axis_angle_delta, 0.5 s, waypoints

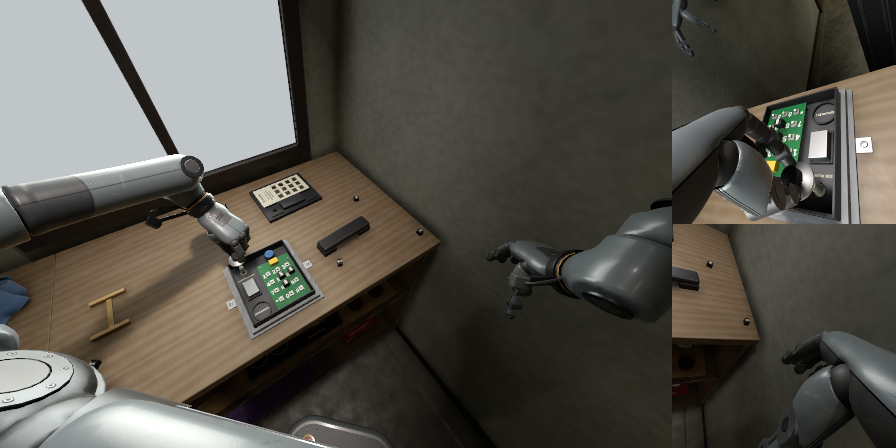R 437 -249 194, 0 0 -100, 100 0 0, 96, tips 17 -13 122, 29 106 123, 6 107 125, -18 107 121. L 457 342 92, 1 0 -100, 19 98 0, 6, tips 16 -31 124, 25 -63 125, 6 -45 64, -13 -42 57. Base. Head 11 48. Camera 127 16 643, 65 13 -75, 20 -98 0

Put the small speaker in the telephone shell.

right position: 0.0 0.0 0.0
left position: -7.7 -7.4 -0.2; rotation: 0.00 0.01 -1.00 42.0; gripper: 0.0; thumb: 0.2 -0.9 -0.2; index: -0.1 1.0 -0.3; middle: 0.0 0.1 0.1; ring: 0.0 0.1 0.1
base: 0.0 0.0 0.0
